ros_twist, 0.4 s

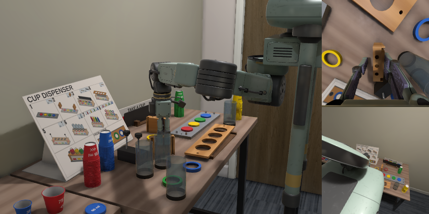R 565 103 62, 0 0 -100, -56 83 0, 39. Base. Camera 44 1181 507, 42 -87 -26, -90 -44 -1

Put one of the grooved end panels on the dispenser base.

twist: {linear: {x: 0.020, y: -0.023, z: -0.006}, angular: {x: 0.00, y: 0.00, z: 0.00}}
gripper: {position: 0.039}
cmd_vel: {linear: {x: 0.000, y: 0.000}, angular: {z: 0.000}}
